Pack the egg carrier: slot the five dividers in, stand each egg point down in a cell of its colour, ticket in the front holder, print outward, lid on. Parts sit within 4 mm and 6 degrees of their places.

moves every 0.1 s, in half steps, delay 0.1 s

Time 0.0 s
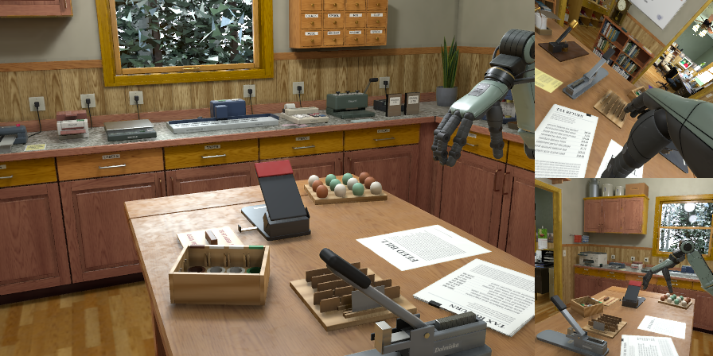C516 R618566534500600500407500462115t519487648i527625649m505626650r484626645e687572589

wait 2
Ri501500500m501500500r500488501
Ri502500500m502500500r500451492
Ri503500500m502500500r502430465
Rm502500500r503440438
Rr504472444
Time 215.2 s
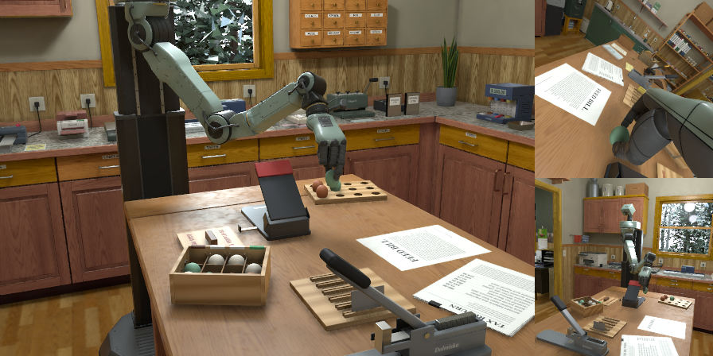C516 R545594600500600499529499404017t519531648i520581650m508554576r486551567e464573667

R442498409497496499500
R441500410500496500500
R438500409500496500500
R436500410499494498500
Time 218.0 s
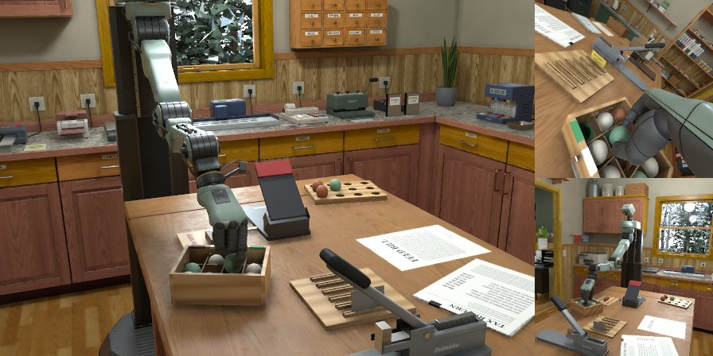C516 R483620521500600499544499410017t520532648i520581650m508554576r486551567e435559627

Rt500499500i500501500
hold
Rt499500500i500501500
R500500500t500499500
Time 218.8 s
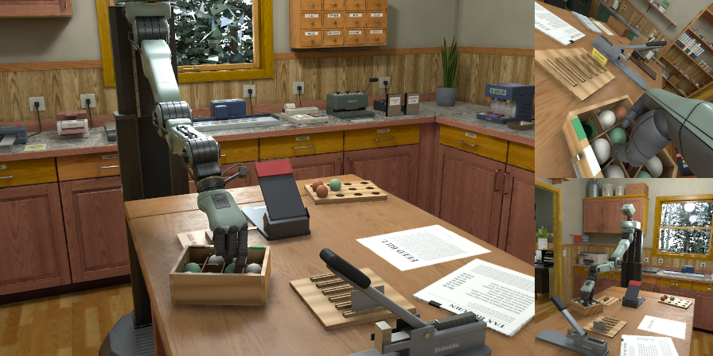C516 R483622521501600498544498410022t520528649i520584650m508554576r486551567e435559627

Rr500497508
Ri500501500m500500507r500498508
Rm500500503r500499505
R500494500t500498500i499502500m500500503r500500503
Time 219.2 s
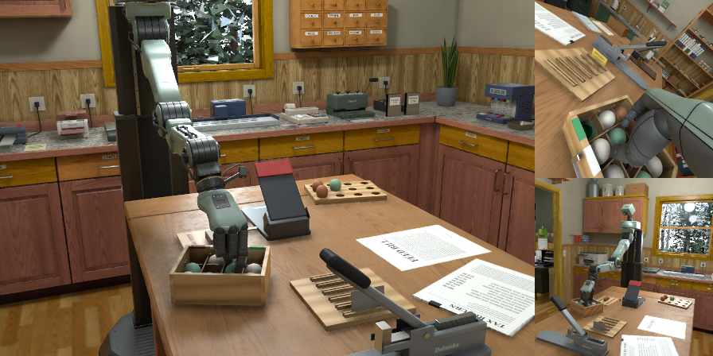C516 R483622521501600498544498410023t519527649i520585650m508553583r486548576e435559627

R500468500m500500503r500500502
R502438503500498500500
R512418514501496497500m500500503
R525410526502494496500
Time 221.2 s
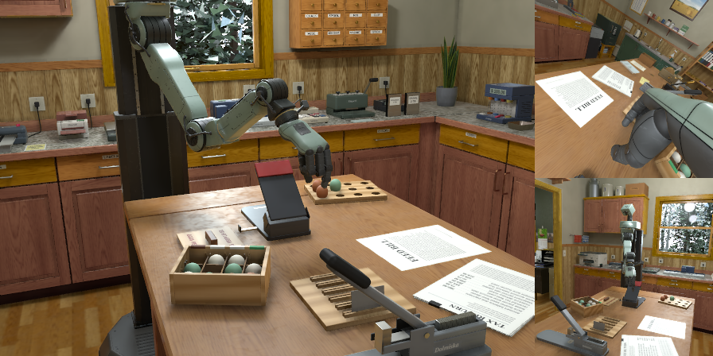C516 R536593587512599507559499419025t519525649i519587650m508553589r486548580e452576658

R532500604505494497500
R528500604504494495500
R522502606505494497500
R519500608505494497500
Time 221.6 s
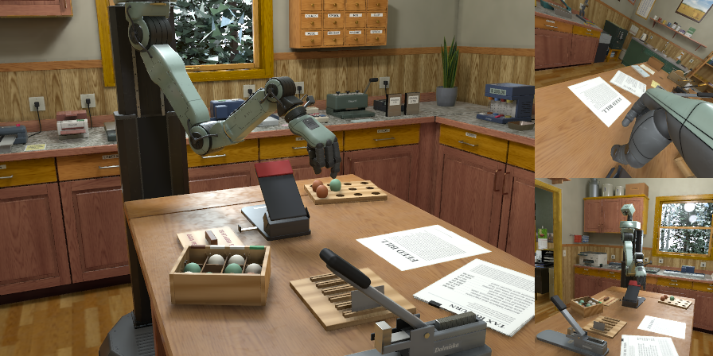C516 R544593610515598510562498422025t519525649i519587650m508553589r486548580e453582669

R514500609505494497500
R509500608505494497500
R506500608505492497500
R501502608505492497500
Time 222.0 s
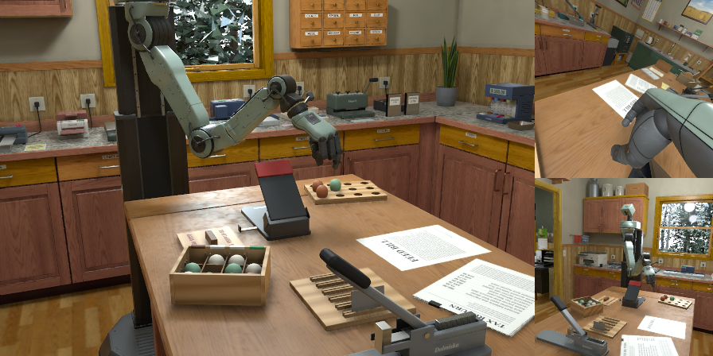C516 R547593638517598513566499425025t519525649i519587650m508553589r486548580e450588682

R499504608505494497500
R496508607504494499500
R494516608504494499500
R493524607505494497500
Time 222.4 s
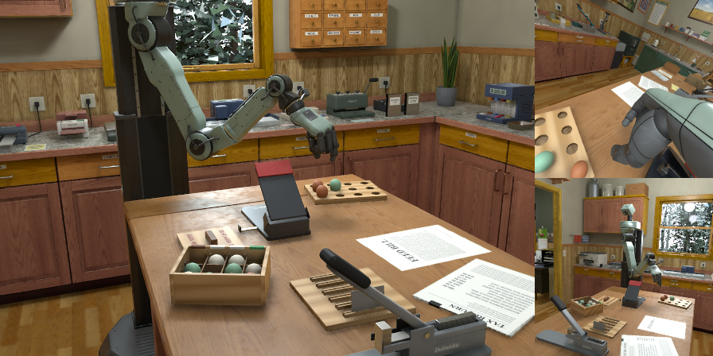C516 R547594659518597516569499428025t519525649i519587650m508553589r486548580e446591690

R491536601505494497500
R490550592505494497500
R493568575505492497500
R494580555505494497500
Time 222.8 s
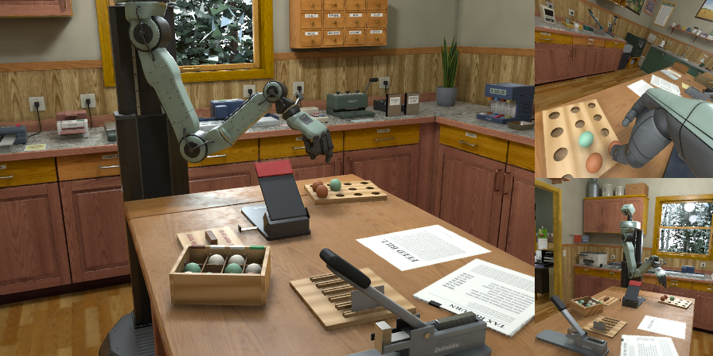C516 R545602681520596520572499431025t519525649i519587650m508553589r486548580e437595699

R497572531503496498500
R498554511503496498500
R498528501
hold
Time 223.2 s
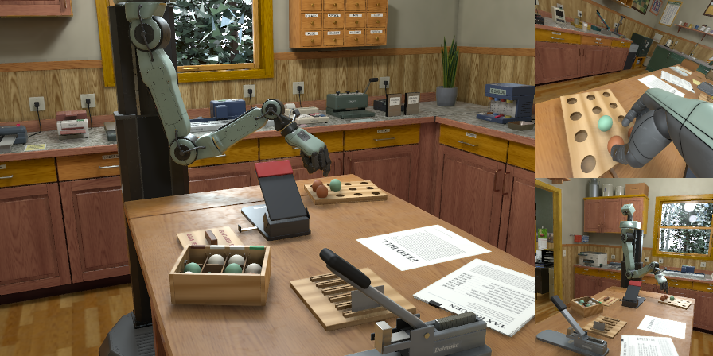C516 R544617689520595523575500433025t519525649i519587650m508553589r486548580e428598701

hold
hold
hold
R500498500
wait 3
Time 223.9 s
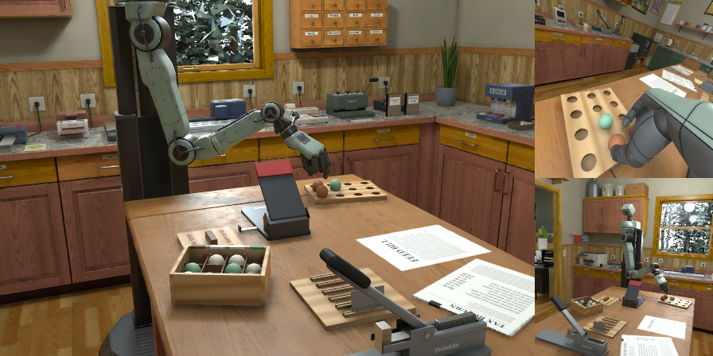C516 R544618689521595523575500434025t519525649i519587650m508553589r486548580e428598701

R500518500
R500536500501500502500
R498540501
R498534501
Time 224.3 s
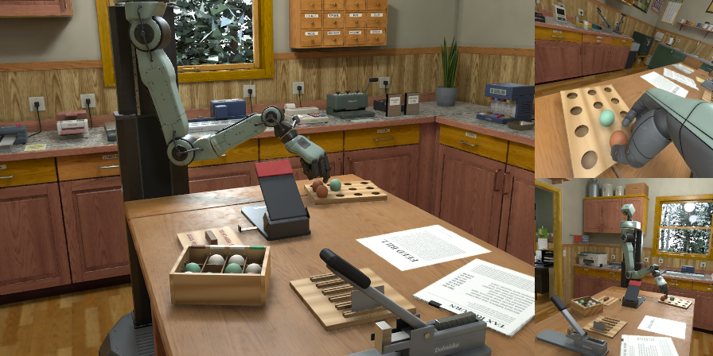C516 R544623689520595524575501434025t519525649i519587650m508553589r486548580e427598701

R497520499
R500506500
hold
Rt500501500i500498500
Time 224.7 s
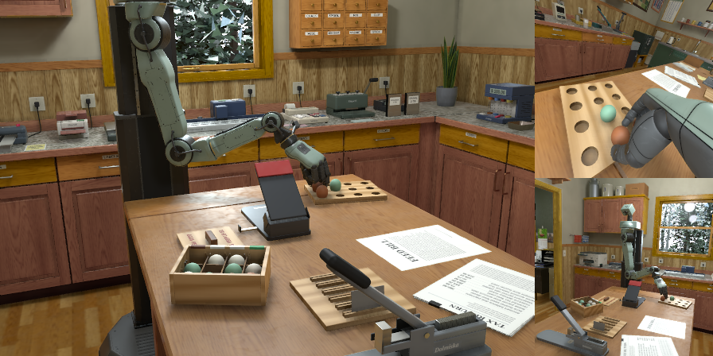C516 R544626689520595524575501434025t519525649i519587650m508553589r486548580e425599702

Rt500505500i501495500
hold
Rt500504500i501495500
Rt500504500i499500500
Rt500503499i500496499
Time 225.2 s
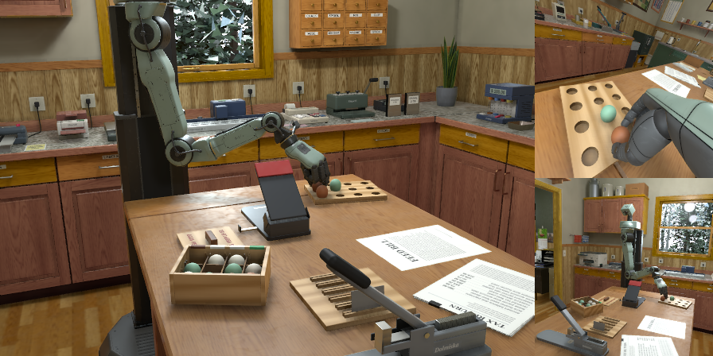C516 R544626689520595524575501434020t519529649i520584650m508553589r486548580e425599702

Rt501510498i501489498m500500497r500501497
Rt501516496i503482495m500500496r500500496
Rt502517496i503481495
Rt502518495i503481495m500500496r500500497
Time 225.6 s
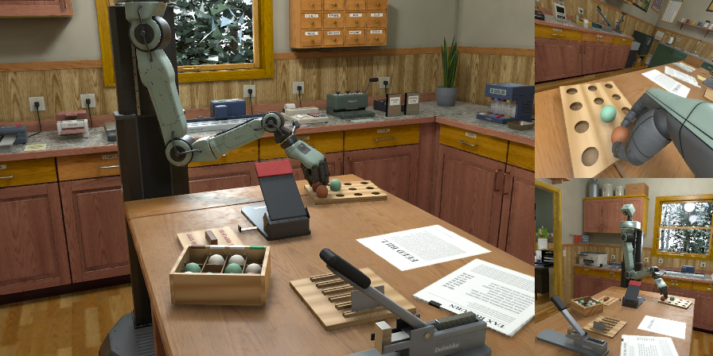C516 R544626689520595524575501434017t519531648i520582650m508553587r486549577e425599702

Rm500500496r500500497
Rm500500496r500500497
Rm500500496r500501497
R500494500m500500496r500501497
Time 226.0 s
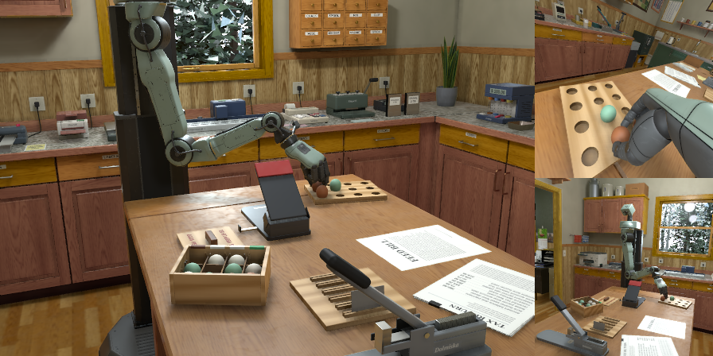C516 R544626689520595524575501434016t519532648i520582650m508553582r486548573e425599702

R500470500
R500444500m500500497r500501497
R500430500
R500430500500496500500m500501498r500501498
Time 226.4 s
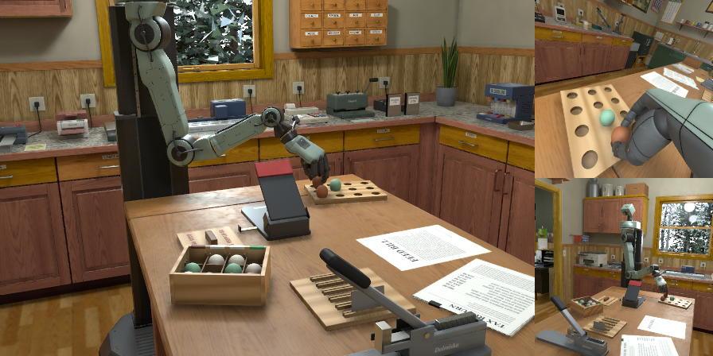C516 R544620689520595524575500434016t519532648i520581650m508553578r486550570e427598701

R500436500508480494500
R500442500518462490500r500501499
R498446504522454490500
R497450509524452489500
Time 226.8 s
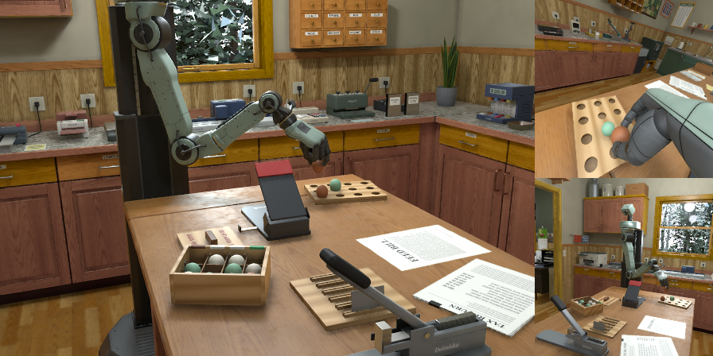C516 R544606690520593532584501445017t519531648i520581650m508554576r486551568e432597699

R496458522525452490500
R494464533525452495500
R492474542527452496500
R493484546528452498500
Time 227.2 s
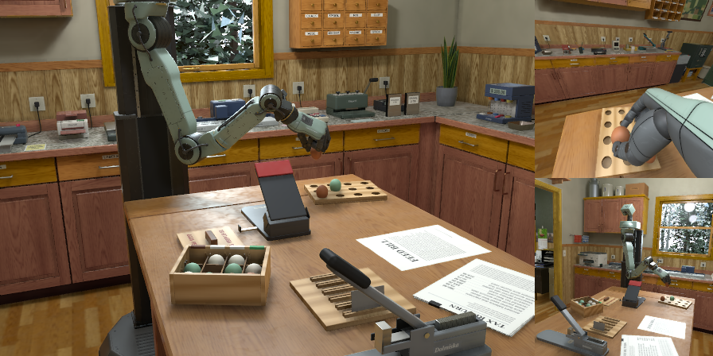C516 R542596696510584553598502478017t519532648i520581650m508554576r486551568e437595692

R492494549527452501500
R492500552527452504500
R493504553526452506500
R494504555526452509500
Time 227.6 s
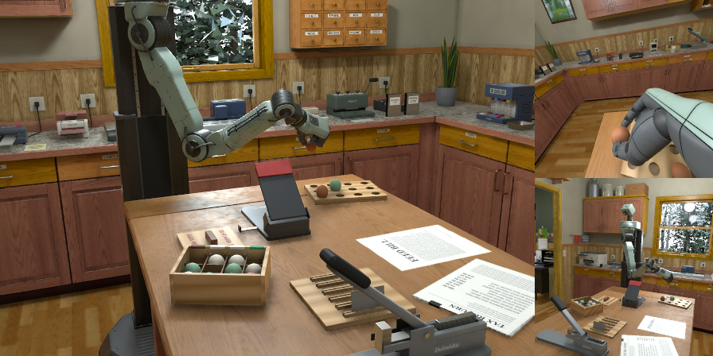C516 R540593707488572568599503515017t519532648i520581650m508554576r486551568e445591688

R496504554524452510500
R495502549521458510500
R497500531513474505500
hold
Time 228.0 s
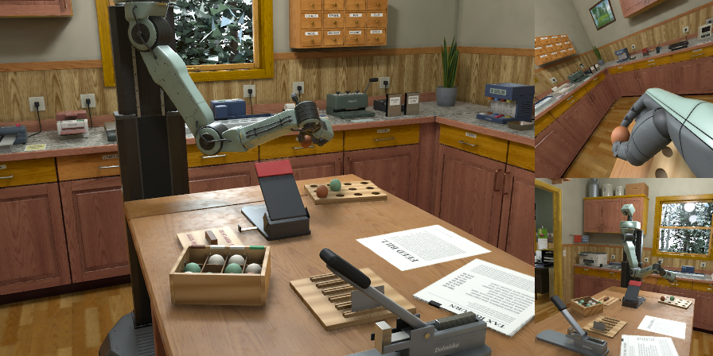C516 R537593719459558570587503549017t519532648i520581650m508554576r486551568e457585687

R497500499501500502500
hold
hold
B495500495
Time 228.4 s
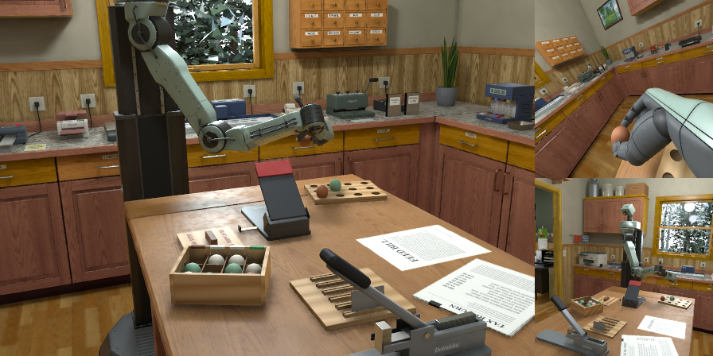C516 R537593720455556570585503552017t519532648i520581650m508554576r486551568e458584687

B487500487
B477500477
B468501468
B460501459
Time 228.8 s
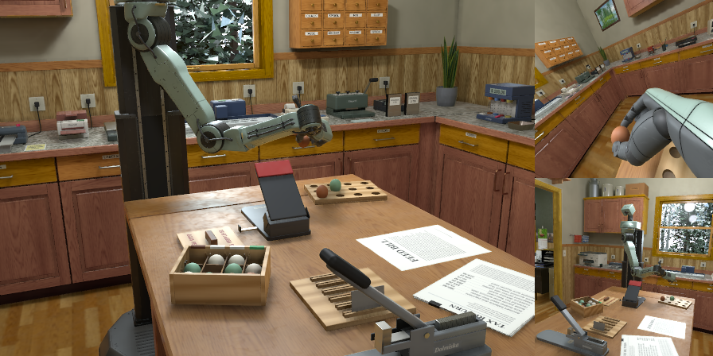C516 R535594719458555572587503549017t519532648i520581650m508554576r486551568e455584690

R498498501 B453502454
B448502449
R500500500 B444503445
B441503442
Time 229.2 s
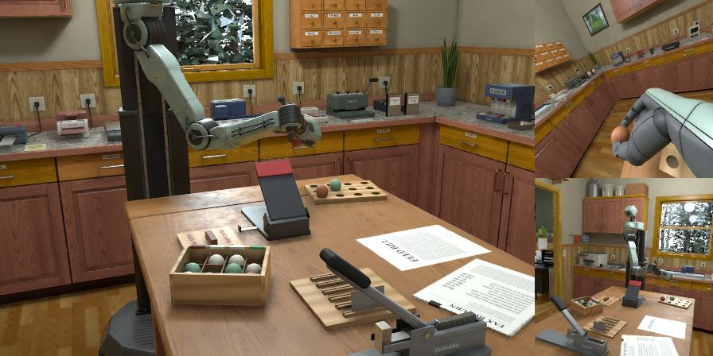C516 R527593720468556577593503536017t519532648i520581650m508554576r486551568e444584701

B440503441
B441503442
B442503443
B445503447
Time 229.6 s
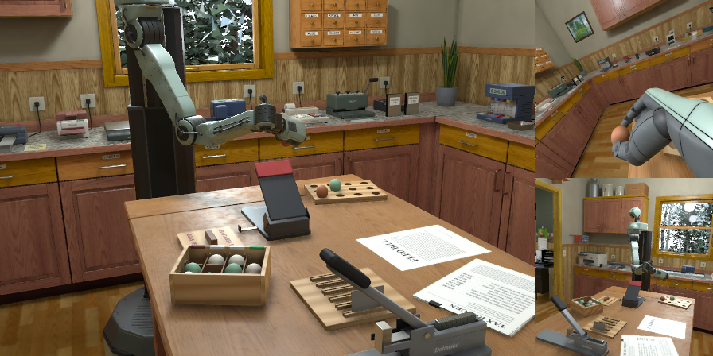C516 R517593722482556581598503519017t519532648i520581650m508554576r486551568e432584718

B450503452
B457502458
B464502466
B472501474
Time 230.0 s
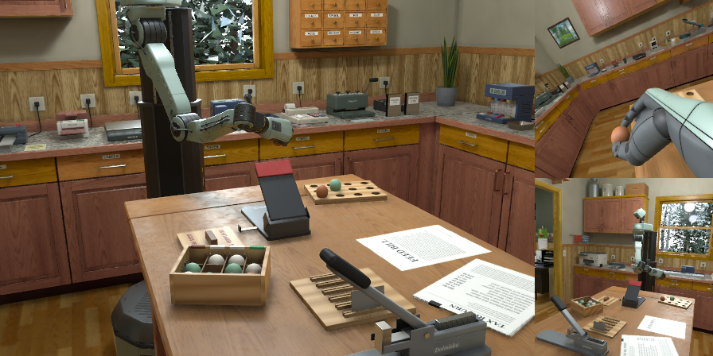C516 R510593725495556583600503504017t519532648i520581650m508554576r486551568e425584734

R501500497 B481501483
R503500501 B491501491
B500501495
B509501491
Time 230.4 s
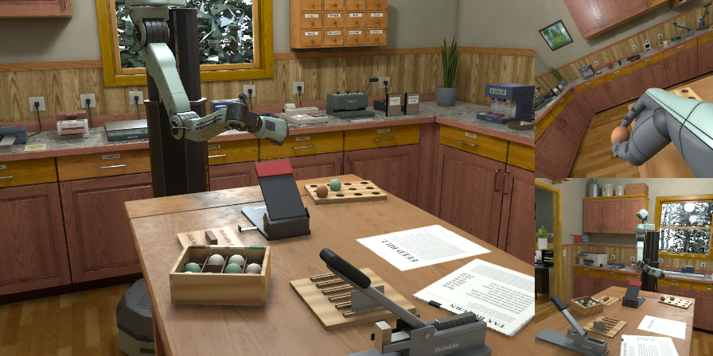C516 R507593728500556583600503498017t519532648i520581650m508554576r486551568e423584741

B518500482
B526500472
R495500493 B534499464
B541499457
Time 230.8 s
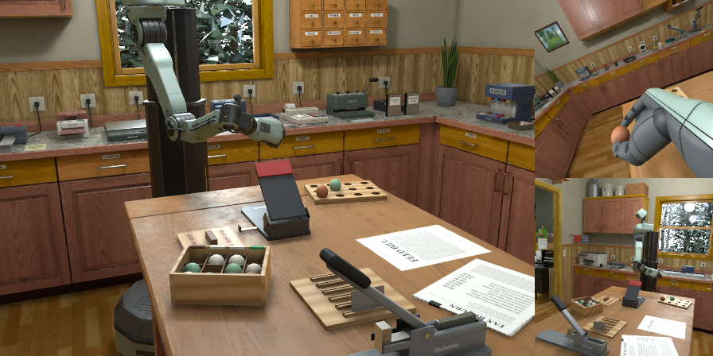C516 R503593716503556583600504494017t519532648i520581650m508554576r486551568e419584733

B547498452
B553498447
B557497443
B559497440
